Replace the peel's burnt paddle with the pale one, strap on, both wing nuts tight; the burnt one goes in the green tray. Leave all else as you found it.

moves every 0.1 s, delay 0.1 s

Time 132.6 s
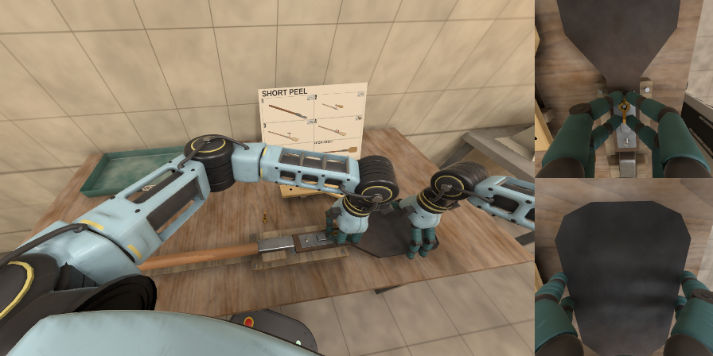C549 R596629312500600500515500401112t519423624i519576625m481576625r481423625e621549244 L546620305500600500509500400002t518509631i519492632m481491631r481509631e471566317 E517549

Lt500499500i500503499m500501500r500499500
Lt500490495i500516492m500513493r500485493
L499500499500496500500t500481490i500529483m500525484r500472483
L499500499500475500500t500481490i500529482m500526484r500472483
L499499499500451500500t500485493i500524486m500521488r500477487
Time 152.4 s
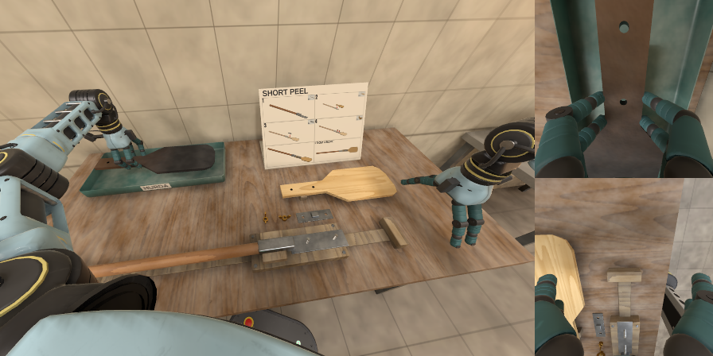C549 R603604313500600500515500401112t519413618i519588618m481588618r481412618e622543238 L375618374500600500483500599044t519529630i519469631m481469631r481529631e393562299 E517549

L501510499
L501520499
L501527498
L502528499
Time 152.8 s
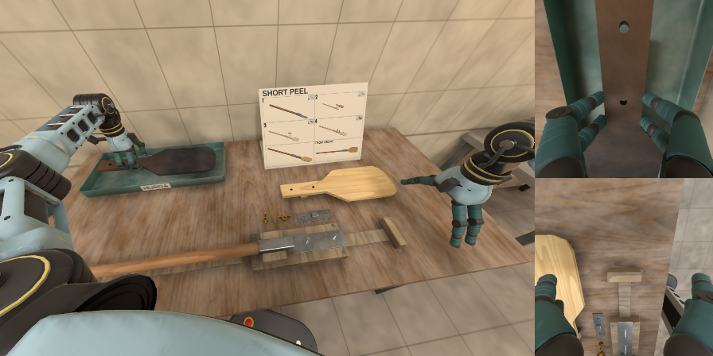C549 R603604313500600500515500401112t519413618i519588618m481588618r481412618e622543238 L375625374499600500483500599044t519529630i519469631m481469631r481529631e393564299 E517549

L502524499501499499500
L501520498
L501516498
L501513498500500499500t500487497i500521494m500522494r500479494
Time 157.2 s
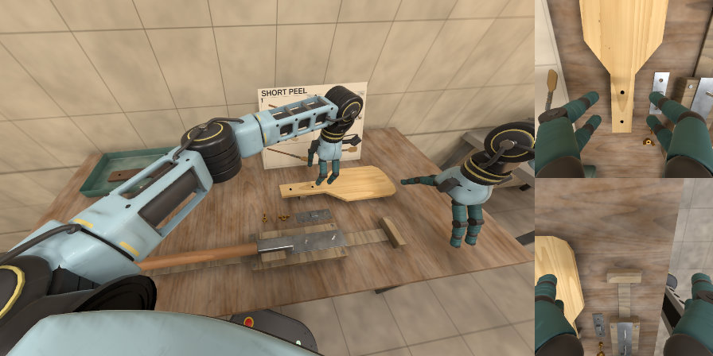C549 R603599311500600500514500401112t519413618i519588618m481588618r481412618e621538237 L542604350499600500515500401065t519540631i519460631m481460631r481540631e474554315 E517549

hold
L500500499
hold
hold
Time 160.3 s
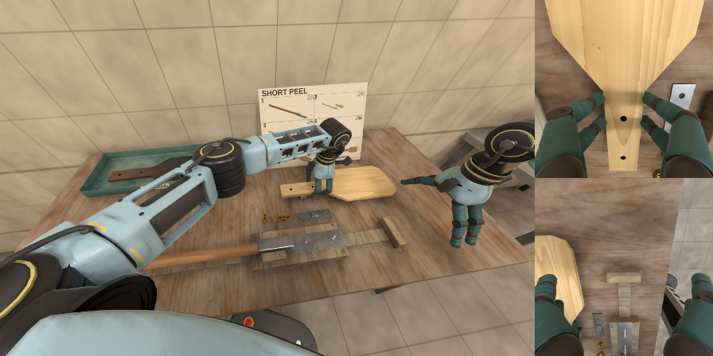C549 R603604313500600500515500401112t519413618i519588618m481588618r481412618e622543239 L542629352500600500515500401044t519530630i519470631m481470631r481530631e475567315 E517549

L497475475
L496476460r500472491
L496478448
L496483444
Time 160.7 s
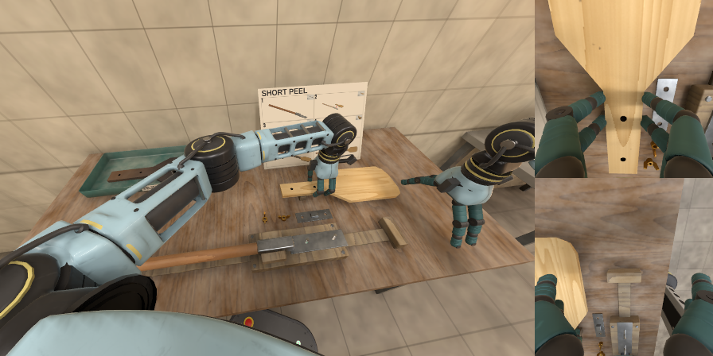C549 R604599311500600500514500401112t519413618i519588618m481588618r481412618e622538236 L542616340499600501514501401044t519530630i519470631m481470631r481530631e469561316 E517549

L498487447
L499491458
L499495474
Le499506499
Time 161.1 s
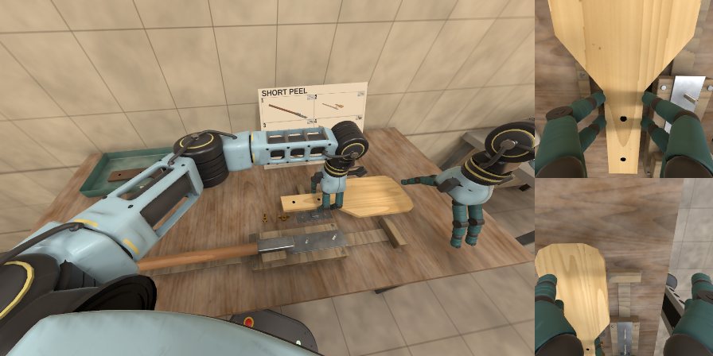C549 R603604313500600500515500401112t519413618i519588618m481588618r481412618e621543238 L541618328499600501515501401044t519530630i519470631m481470631r481530631e465566319 E517549

hold
hold
hold
hold
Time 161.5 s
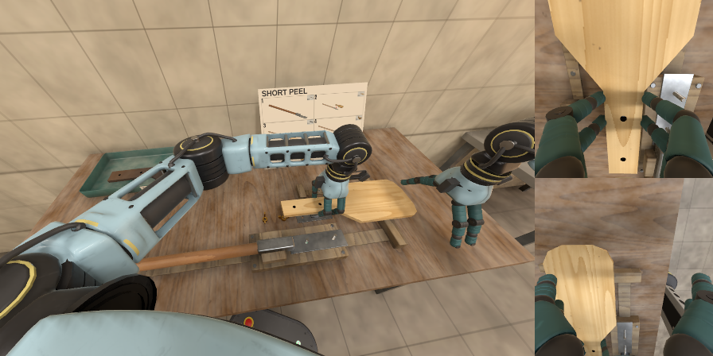C549 R604599311500600500514500401112t519413618i519588618m481588618r481412618e622538237 L542613326499600500514500401044t519530630i519470631m481470631r481530631e466563317 E517549

L499498499500500498500
hold
hold
hold
L499499499
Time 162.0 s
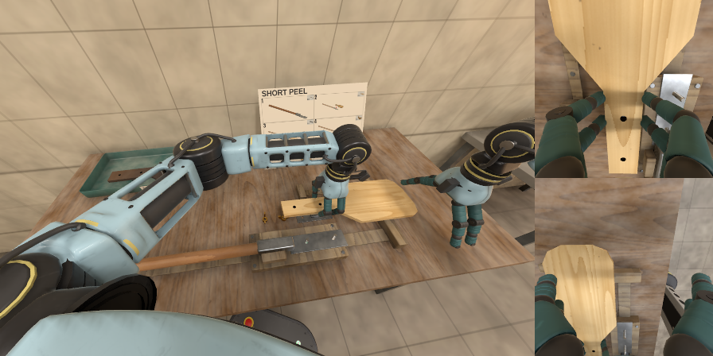C549 R604599311500600500514500401112t519413618i519588618m481588618r481412618e622538237 L542613326500600500514500401044t519530630i519470631m481470631r481530631e466563318 E517549

Lt500483496
hold
L502499491
L508499473501500498500
L514498456501500497500
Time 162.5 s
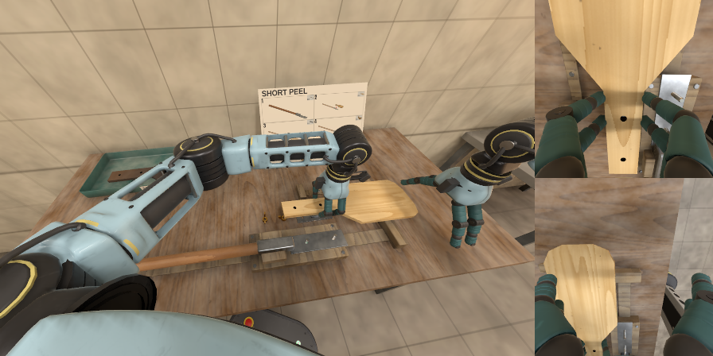C549 R603604313500600500515500401112t519413618i519588618m481588618r481412618e621543238 L543618323500600500515500401044t519530630i519470631m481470631r481530631e466568318 E517549

L518498444500500496500
L517498446500500496500
L512498459
L507500474
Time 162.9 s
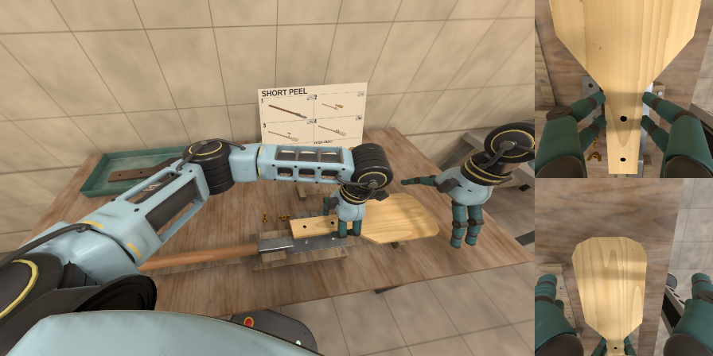C549 R604599311500600500514500401112t519413618i519588618m481588618r481412618e622538237 L549613307503600501514500401044t519530630i519470631m481470631r481530631e471564315 E517549

L503503487
L501506494
L500506498
L499506499
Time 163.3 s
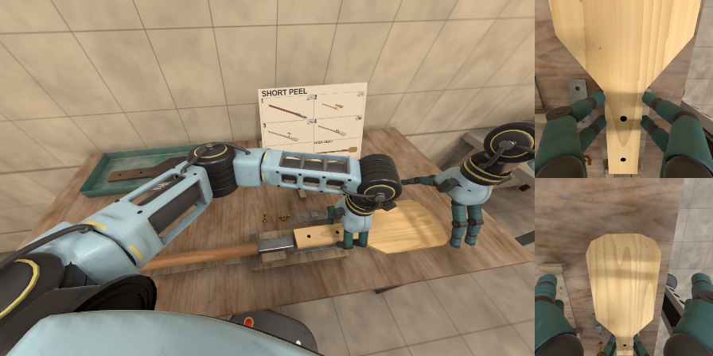C549 R604599312500600500514500401112t519413618i519588618m481588618r481412618e622538237 L550615304503600500514500401044t519530630i519470631m481470631r481530631e472565315 E517549

L499506499
L498505499
hold
hold
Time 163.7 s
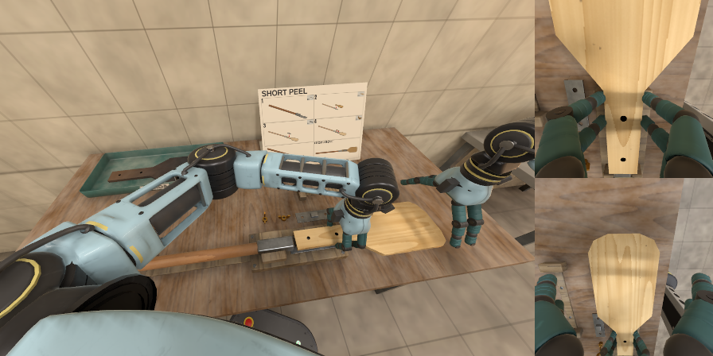C549 R604599311500600500514500401112t519413618i519588618m481588618r481412618e622538237 L550617304503600500514500401044t519530630i519470631m481470631r481530631e472566314 E517549

L499500499
hold
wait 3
L499502500
L499505500
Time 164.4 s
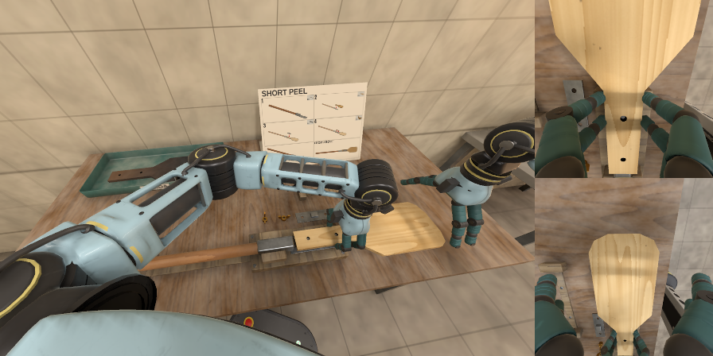C549 R604599311500600500514500401112t519413618i519588618m481588618r481412618e622538237 L550617304503600500514500401044t519530630i519470631m481470631r481530631e472566314 E517549

L499508500
L499509499
L499509499
L499509499500500500500t500487497i500522493m500522493r500479494
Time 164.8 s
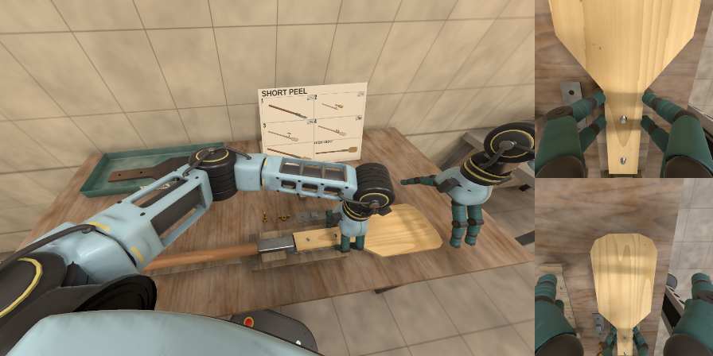C549 R604599311500600500514500401112t519413618i519588618m481588618r481412618e622538237 L550621304503600500514500401044t519530630i519470631m481470631r481530631e472568314 E517549

Lt500496500i500508499m500508499r500493499
L499504499t500501500i500499500m500499500r500501500
Lt500503500i500497500m500497500r500503500
Lt500505500i500495500m500495500r500504500
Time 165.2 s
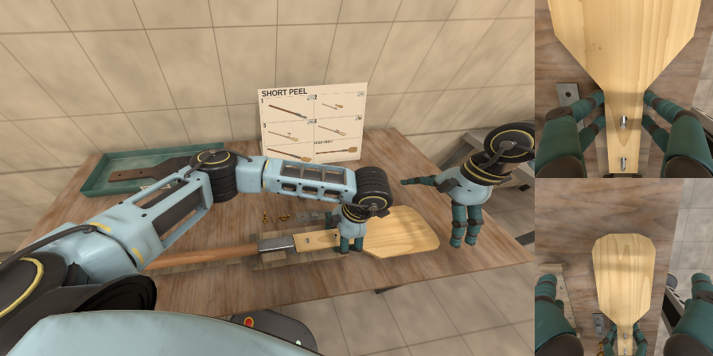C549 R603604313500600500515500401112t519413618i519588618m481588618r481412618e621543239 L549627305503600500515500401049t519532631i519468631m481468631r481532631e471573315 E517549

L498500500t500506500i500494500m500495500r500506500
Lt500504500i500496500r500504500
Li500498500m500496500
Lm500498500
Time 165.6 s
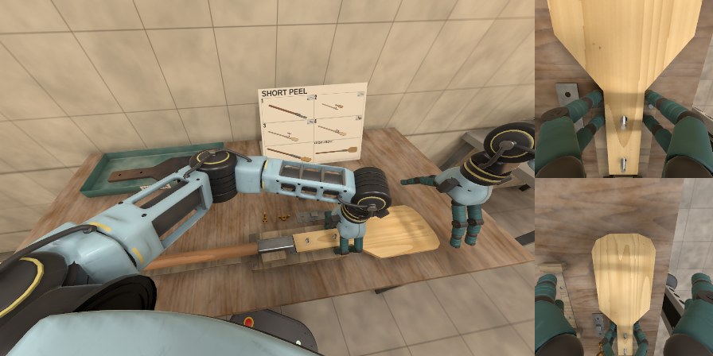C549 R604599312500600500514500401112t519413618i519588618m481588618r481412618e622538237 L550622304503600500514500401058t519537631i519463631m481463631r481536631e472568314 E517549

R495509499 L499495499m500499500
R488528498 L499488499
R482545498e498508510 L499480501t500488500i500512500m500512500r500488500
R480553498 L498474503500500501500
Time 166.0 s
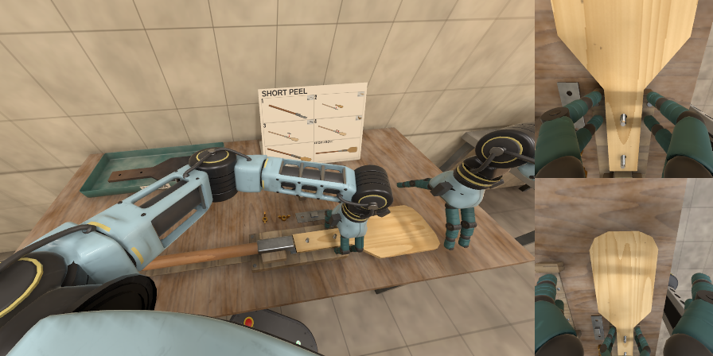C549 R600611313500600500515500401112t519413618i519588618m481588618r481412618e621545240 L549624305503600500515500401054t519535631i519465631m481464631r481535631e471572315 E517549

R482552498 L495475511t500488500i500512500m500512500r500488500
R487547498 L492480521t500498500i500504500m500504500r500497500
R492536498t500512507i500488507m500488507r500512507 L489488532500500501500t500489497i500516496m500516496r500484496
Rt500512508 L487493540500500501500t500496500i500504500m500505500r500496500
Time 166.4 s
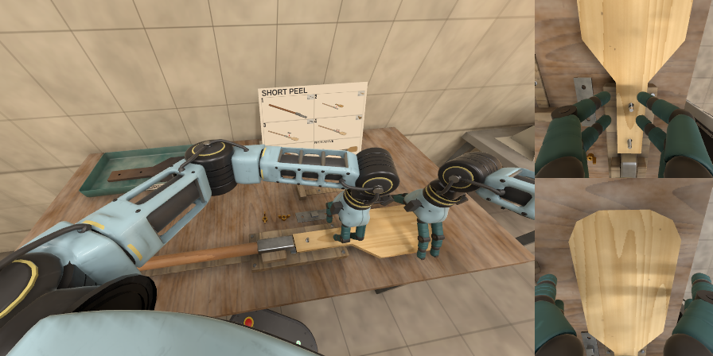C549 R596626313500600499515499401112t519415620i519586619m481586619r481414619e620548244 L547617311502600500515500401030t519523630i519477630m481477630r481523630e470568317 E517549

Ri500489507m500489507r500511507 L487497544t500497499i500505499m500504499r500496499
Rt500506503i500491505m500491505r500509505 L486499544500500501500t500490497i500515495m500515495r500486495
Rt500510504i500483507m500483507r500515506 L488499537t500501501i500498501m500498501r500502501
L491499525
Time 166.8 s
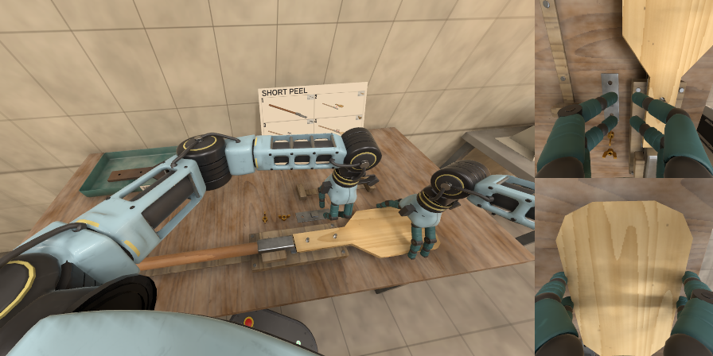C549 R596628312500600500515500401112t519424625i519578624m481578624r481424625e621549244 L543617326501600499515499401014t519517630i519486629m481486629r481514629e467567318 E517549

Rt500508503i500486505m500486505r500511504 L495499514
Rt500510504i500483507m500483507r500514506
Rt500514506i500477509m500477509r500521508
Rt500519507i500469510m500469510r500529509
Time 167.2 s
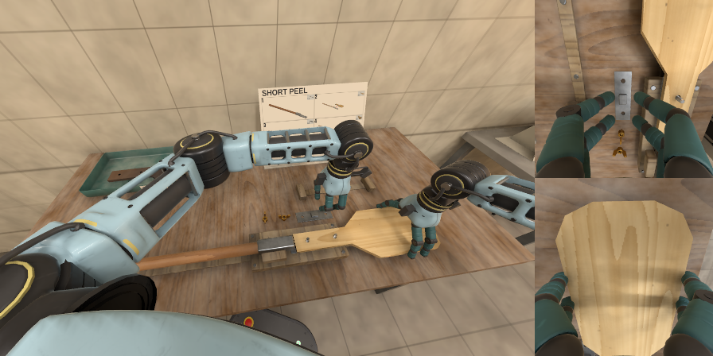C549 R596628312500600500515500401112t519424625i519578623m481578623r481424625e621549244 L542616328501600500515499401025t519521631i519480631m481480631r481520631e466566319 E517549

Rt500521507i500467510m500467510r500531509
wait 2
Ri500465510m500466510r500531508
Rt500521507i500464510m500464510r500532508
Rt500522507i500463510 L500500499
Rm500463510r500533508
hold
Rt500523507i500462510m500462510r500534508
Ri500461510m500461510
Ri500460510m500460510r500535508
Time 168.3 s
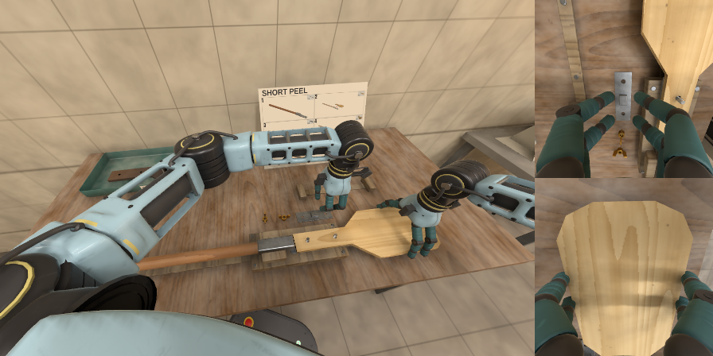C549 R596628313500600500515500401112t519425625i519578623m481578623r481425625e621549244 L543617328501600500515500401025t519521631i519480631m481479631r481520631e466566318 E517549

Rt500524508i500459511m500459511r500536509 L499502500
Rt500525508 L499514500500500501500
L498528500
L498535500
L498536501
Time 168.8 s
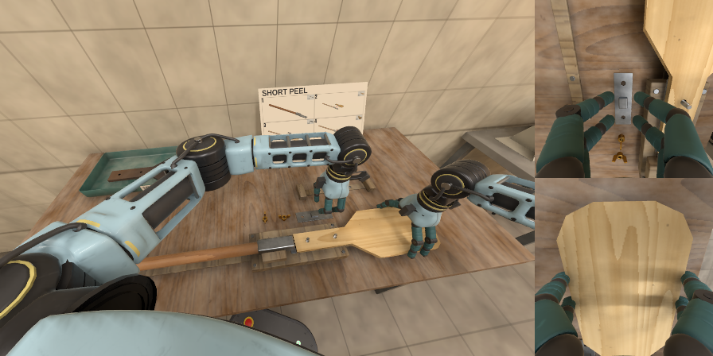C549 R596628313500600500515500401112t519426625i519578624m481578623r481426625e621549244 L543623328500600500515500401025t519521631i519480631m481479631r481520631e467569318 E517549

L498531500
L499526500
L499519500
Rt500524507i500460510m500460510r500535508 L499513499
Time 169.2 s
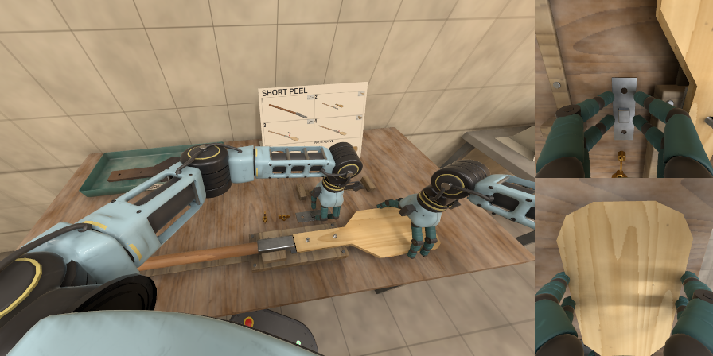C549 R596628313500600500515500401112t519426625i519578624m481578623r481426625e621549244 L543633329500600500515500401025t519521631i519480631m481479631r481520631e467573317 E517549

hold
hold
Ri500459510m500459510r500536509
Rt500525508i500457510m500457510r500537509 L499501500t500495500i500504500m500504500r500496500
hold
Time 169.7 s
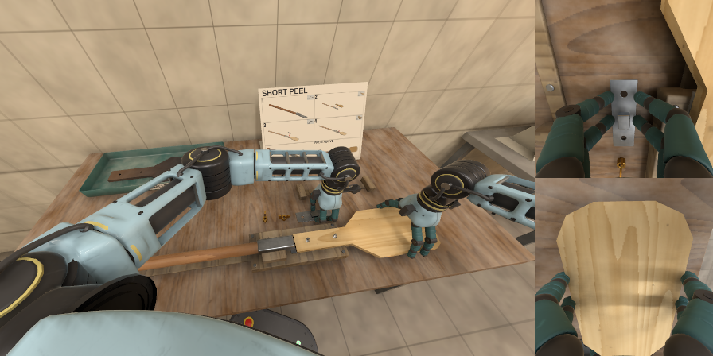C549 R596628313500600500515500401112t519426625i519577624m481578623r481425625e621549244 L543634329500600500515500401024t519520631i519480631m481480631r481520631e467573317 E517549

Lt500495500i500504500m500504500
Lt500495500i500505500m500505500r500496500
Lt500499500i500504500r500496500
Li500499500m500501500r500499500
Lt500490496i500514495m500514495r500486495
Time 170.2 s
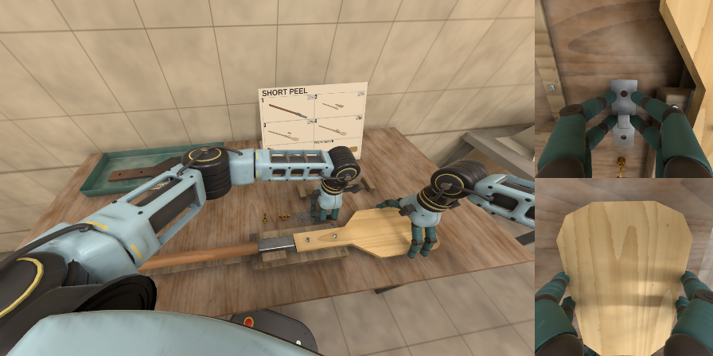C549 R596628313500600500515500401112t519425625i519577624m481578623r481425625e621549245 L543634329500600500515500401018t519516631i519483631m481483631r481517631e467573317 E517549

Lt500480491i500528486m500527486r500473486
Lt500473486i500537477m500537477r500463477
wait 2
L499494500
Ri500458510m500458510r500536509 L498486499
L497474496
L495466491
L492463485
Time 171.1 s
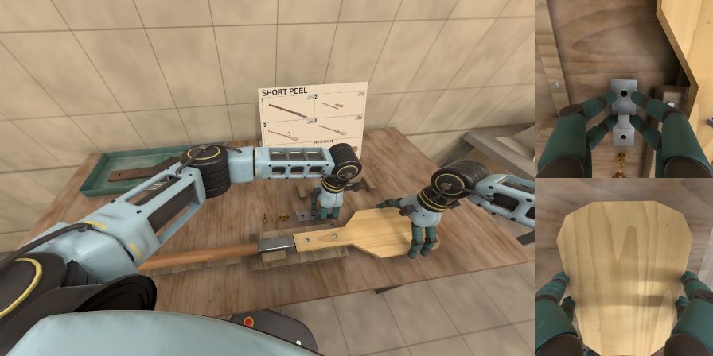C549 R596628312500600500515500401112t519425625i519577624m481578623r481425625e621549244 L542629328500600500515500401018t519516631i519483631m481483631r481517631e466571318 E517549

L489463479
L485471474
L483480471e487499504
L482488469
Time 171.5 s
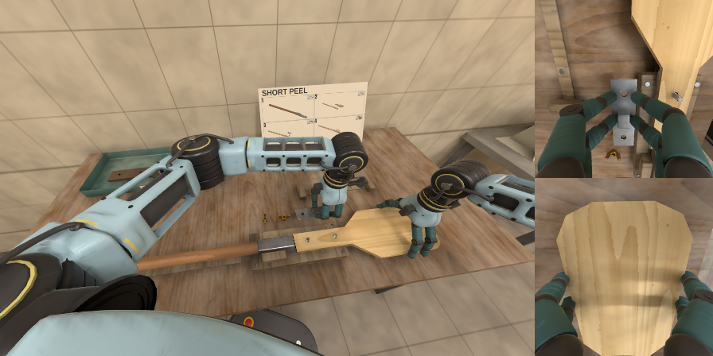C549 R596628312500600500515500401112t519425625i519577624m481578623r481425625e621549244 L538618320501600500515500401017t519516631i519483631m481483631r481517631e461567320 E517549

L483493469
L487496477
L492497486
hold
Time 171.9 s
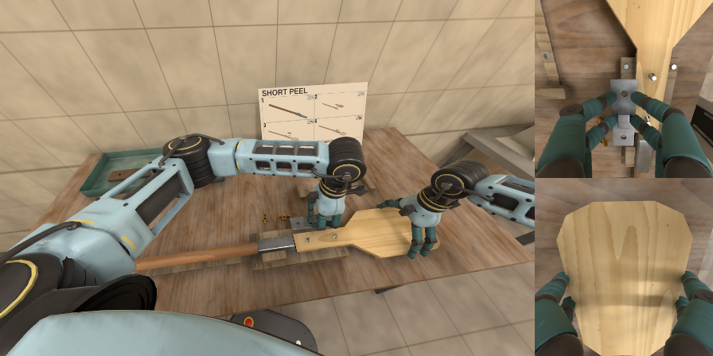C549 R596628312500600500515500401112t519425625i519577624m481578623r481425625e621549244 L534616313501600500515500401017t519516631i519483631m481483631r481517631e458569320 E517549

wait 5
Rt500526508r500535508
hold
hold
L510499488
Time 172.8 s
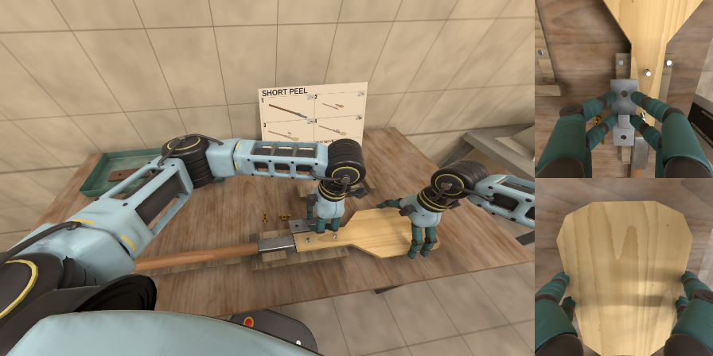C549 R596628313500600500515500401112t519426625i519577624m481578623r481425625e621549244 L534616312500600500515500401017t519516631i519483631m481483631r481517631e458569320 E517549

L520499477500500501500
L522499475
R499501499 L518500479
L510502488
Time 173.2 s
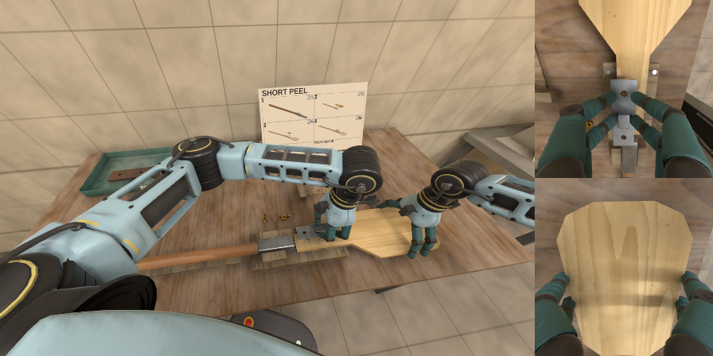C549 R596628312500600500515500401112t519425625i519577624m481578623r481425625e621549244 L540616306499600500515500401017t519516631i519483631m481483631r481517631e465568318 E517549

L504505494
L500507498
L499507499
L499507500
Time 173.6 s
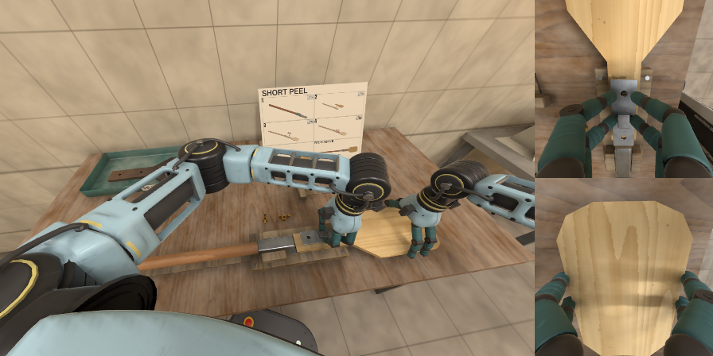C549 R596628313500600500515500401112t519426625i519577624m481578623r481425625e621549244 L541618304499600500515500401017t519516631i519483631m481483631r481517631e467569318 E517549

L499506500
L499505500
hold
hold
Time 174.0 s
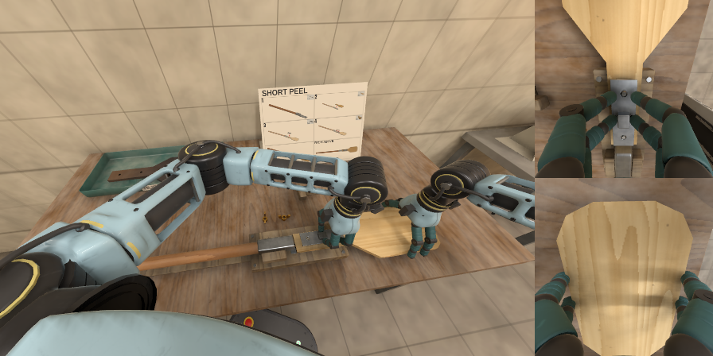C549 R596628313500600500515500401112t519426625i519577624m481578623r481425625e621549244 L541620304499600500515500401017t519516631i519483631m481483631r481517631e467570318 E517549

hold
L499499499
hold
L499501499
L499505499
L499508499t500476488i500534480m500534480r500466480
L499507500t500486493i500521490m500521490r500480490
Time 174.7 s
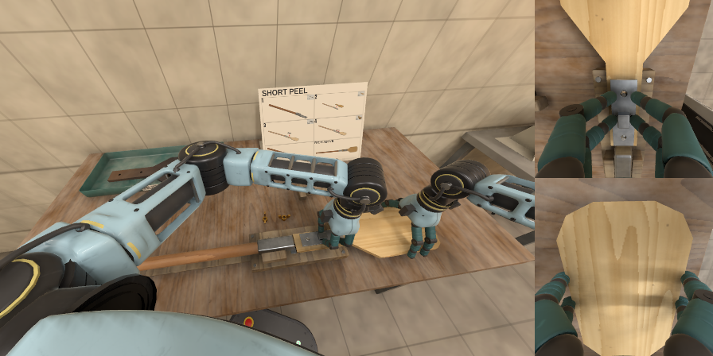C549 R596628313500600500515500401112t519426625i519577624m481578623r481425625e621549244 L541621304499600500515500401017t519516631i519483631m481483631r481517631e467571317 E517549

Lt500499498i500503498m500503498r500497498
Lt500504500i500496500m500496500r500504500
Lt500505500m500495500r500505500
Lt500505501i500495501
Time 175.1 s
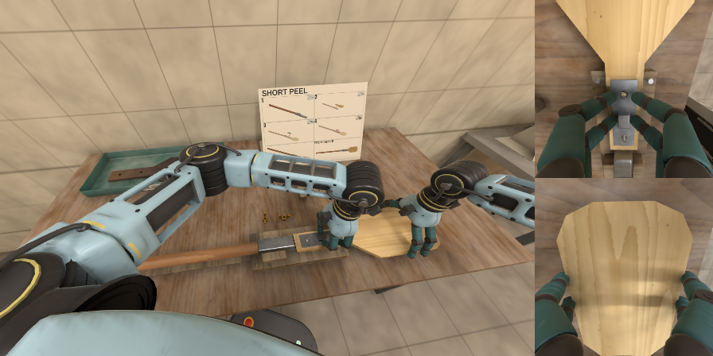C549 R596628313500600500515500401112t519426625i519577624m481578623r481425625e621549244 L541623304499600500515500401019t519518630i519483630m481482630r481518631e467571317 E517549

Rt500527508i500457510m500457510r500534508 Lt500504501i500495501
Lt500501500m500499500r500501500
L499499499t500499500i500497501
L498492500i500500499m500501500r500499500
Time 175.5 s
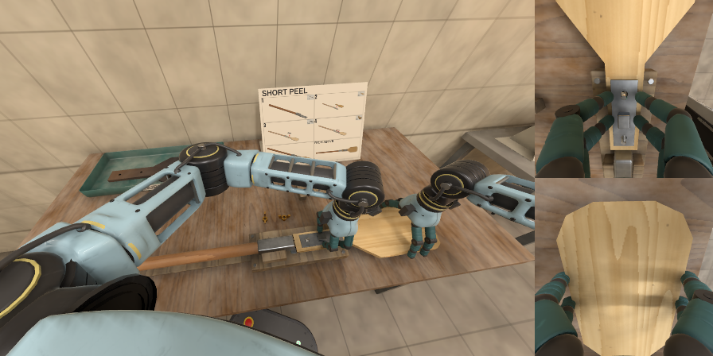C549 R596628313500600500515500401112t519426625i519577624m481578623r481425625e621549244 L541623304499600500515500401028t519522631i519478631m481479631r481521631e467571317 E517549

L497484501500497500500t500494499i500509498m500508498r500492498
L493480504500482500500t500493498i500512497m500510497r500490497
L489482508500464500500t500493498i500512497m500511497r500489497
L485487512501447500500t500499500i500502500m500501500r500499500
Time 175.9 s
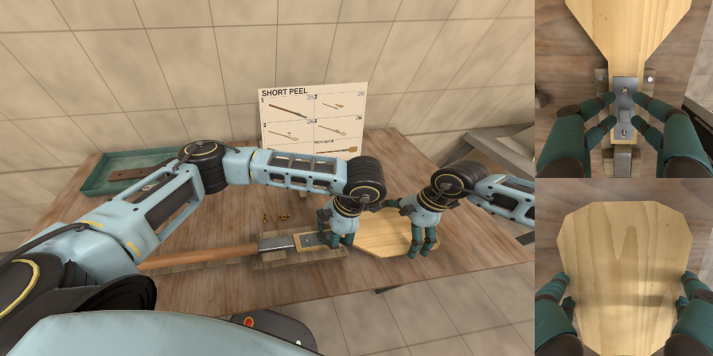C549 R596628313500600500515500401112t519426625i519577624m481578623r481425625e621549244 L540618305499600500530500405012t519515629i519487629m481487629r481513629e465569318 E517549

L482491515501436500500t500493498i500510497m500510497r500490497e483506504
L480495516501431500500t500503502i500494503m500494503r500506503
L480498517500429500500r500506503
L480499517500428500500i500492503e480502504
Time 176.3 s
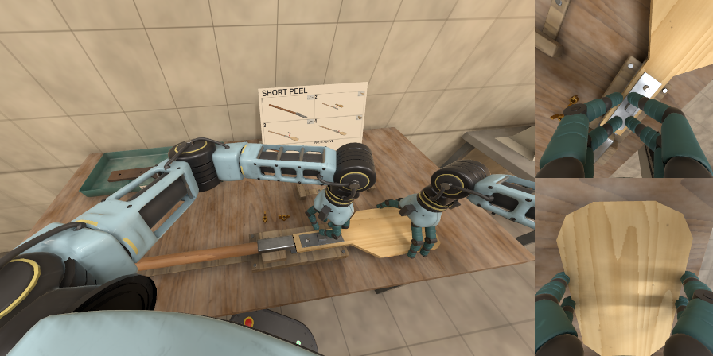C549 R596628313500600500515500401112t519426625i519577624m481578623r481425625e621549244 L535615310500600500581500441009t519514630i519489629m481489629r481511629e459571320 E517549

L480501516500428500500e481498504
L480501516500428501500e480497504
L479501516500428501500e482503502
L479500516500428501500e482505501
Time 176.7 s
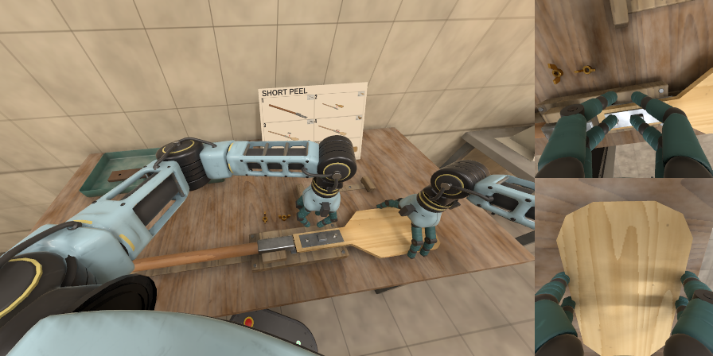C549 R596628313500600500515500401112t519426625i519577624m481578623r481425625e621549244 L529616315500600500599500517018t519517631i519483631m481483631r481517631e452571321 E517549

L480500517501428500500
L480500517501428500500
L480501517500428500500e482501501
L480501516500430500500e481496502
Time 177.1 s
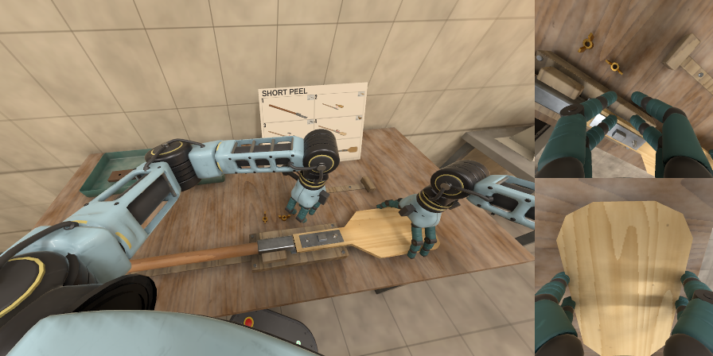C549 R596628313500600500515500401112t519426625i519577624m481578623r481425625e621549244 L523616321500600500556500583018t519517631i519483631m481483631r481517631e446573321 E517549

L482501515500435500500
L487500511500451500500
L492500506500470500500
L496500502
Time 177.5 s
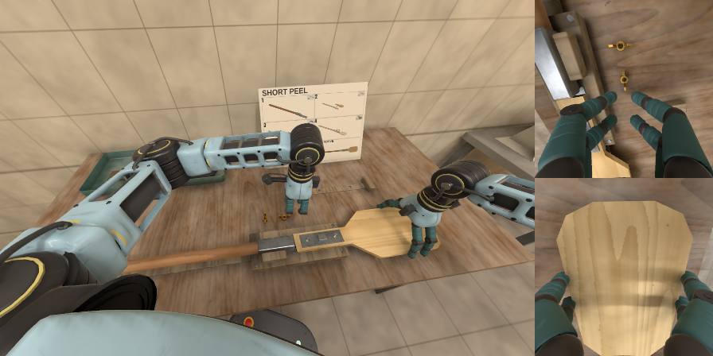C549 R596628313500600500515500401112t519426625i519577624m481578623r481425625e621549244 L517616325500600500490500599018t519517631i519483631m481483631r481517631e442572321 E517549

L498500500500494500500
hold
hold
hold
